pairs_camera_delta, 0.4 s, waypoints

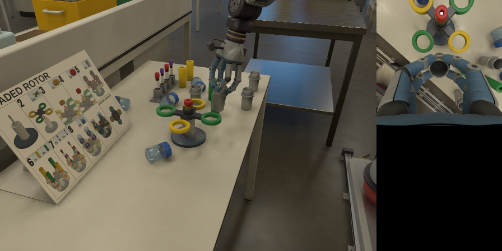R 106 -127 1031, -24 88 40, -45 -47 76, 13, tips 19 -15 145, 18 14 145, -18 20 145, -18 -21 146. Base. Camera 601, 0 -85 -52

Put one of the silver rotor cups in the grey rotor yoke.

position x=-14 y=-17 z=-47 rotation rx=+4.7 ry=+5.2 rz=-8.3 grip=-13 thumb thumb_x=+0 thumb_y=+10 thumb_z=-5 index index_x=+0 index_y=-17 index_z=-8 middle middle_x=+0 middle_y=-20 middle_z=-8 ring ring_x=+0 ring_y=+22 ring_z=-9 | base forward=+0 left=+0 turn_left=+0.0
